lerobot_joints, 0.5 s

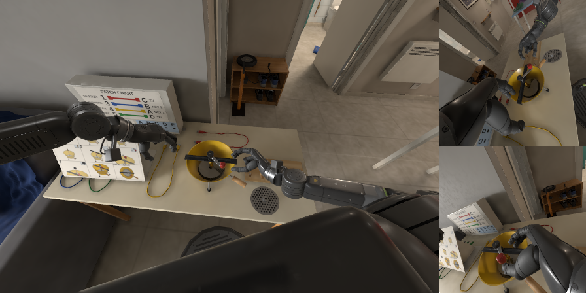R joints -8 63 -40 126 -36 -24 154, 347 -163 927, 32 82 -47, 93 -36 0, 44, tips 16 16 125, 24 75 126, 6 75 125, -10 40 59, -22 40 53. L joints 93 48 -105 113 96 -41 -14, 402 90 1016, 0 0 -100, -28 96 0, 61, tips 15 -9 124, 24 -84 125, 6 -85 125, -10 -40 66, -22 -39 60. Torso joints 386. Base. Head -16 54. Camera 61 -20 1468, 56 -16 -81, -27 -96 0
{"right_j1.pos": -8.4, "right_j2.pos": 63.4, "right_j3.pos": -40.3, "right_j4.pos": 126.3, "right_j5.pos": -36.5, "right_j6.pos": -23.8, "right_j7.pos": 154.1, "right_grip.pos": 46, "right_thumb_x.pos": 15.5, "right_thumb_y.pos": 16.1, "right_thumb_z.pos": 124.8, "right_index_x.pos": 23.8, "right_index_y.pos": 75.2, "right_index_z.pos": 125.7, "right_middle_x.pos": 6.4, "right_middle_y.pos": 75.0, "right_middle_z.pos": 125.2, "right_ring_x.pos": -9.9, "right_ring_y.pos": 40.1, "right_ring_z.pos": 59.3, "right_little_x.pos": -21.5, "right_little_y.pos": 39.7, "right_little_z.pos": 53.5, "left_j1.pos": 93.4, "left_j2.pos": 48.2, "left_j3.pos": -104.8, "left_j4.pos": 113.0, "left_j5.pos": 95.7, "left_j6.pos": -41.3, "left_j7.pos": -13.6, "left_grip.pos": 63, "left_thumb_x.pos": 15.3, "left_thumb_y.pos": -8.9, "left_thumb_z.pos": 124.4, "left_index_x.pos": 23.8, "left_index_y.pos": -84.2, "left_index_z.pos": 125.2, "left_middle_x.pos": 6.1, "left_middle_y.pos": -84.6, "left_middle_z.pos": 125.3, "left_ring_x.pos": -10.0, "left_ring_y.pos": -39.8, "left_ring_z.pos": 65.9, "left_little_x.pos": -21.5, "left_little_y.pos": -38.8, "left_little_z.pos": 59.7, "t1.pos": 385.6, "forward.pos": 0.0, "left.pos": 0.0, "turn_left.pos": 0.0, "pan.pos": -15.7, "tilt.pos": 54.3}

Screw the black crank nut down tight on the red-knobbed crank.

{"right_j1.pos": -44.5, "right_j2.pos": 72.2, "right_j3.pos": 1.4, "right_j4.pos": 135.4, "right_j5.pos": -29.9, "right_j6.pos": -16.4, "right_j7.pos": 155.2, "right_grip.pos": 58, "right_thumb_x.pos": 15.5, "right_thumb_y.pos": 11.4, "right_thumb_z.pos": 123.9, "right_index_x.pos": 23.8, "right_index_y.pos": 82.2, "right_index_z.pos": 125.7, "right_middle_x.pos": 6.4, "right_middle_y.pos": 81.3, "right_middle_z.pos": 125.1, "right_ring_x.pos": -9.9, "right_ring_y.pos": 40.2, "right_ring_z.pos": 63.6, "right_little_x.pos": -20.9, "right_little_y.pos": 39.1, "right_little_z.pos": 58.6, "left_j1.pos": 93.5, "left_j2.pos": 48.1, "left_j3.pos": -104.8, "left_j4.pos": 112.9, "left_j5.pos": 95.7, "left_j6.pos": -41.4, "left_j7.pos": -13.6, "left_grip.pos": 63, "left_thumb_x.pos": 15.1, "left_thumb_y.pos": -9.0, "left_thumb_z.pos": 124.4, "left_index_x.pos": 23.5, "left_index_y.pos": -85.0, "left_index_z.pos": 124.9, "left_middle_x.pos": 6.0, "left_middle_y.pos": -84.6, "left_middle_z.pos": 125.4, "left_ring_x.pos": -10.0, "left_ring_y.pos": -39.8, "left_ring_z.pos": 66.0, "left_little_x.pos": -21.3, "left_little_y.pos": -38.8, "left_little_z.pos": 59.7, "t1.pos": 384.6, "forward.pos": 0.1, "left.pos": 0.0, "turn_left.pos": 0.0, "pan.pos": -15.6, "tilt.pos": 54.2}
